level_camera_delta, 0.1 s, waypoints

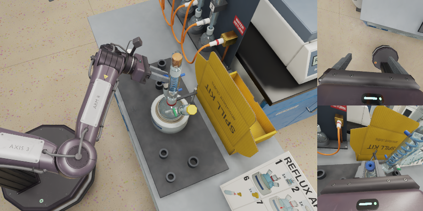R 31 729 482, 89 46 -6, 14 -40 -91, 26. L -440 665 854, 0 100 0, 50 0 -87, 110. Camera 938, 1 89 45, 100 -1 0

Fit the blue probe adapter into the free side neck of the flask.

R503512494500500500474 L500500500500500500500
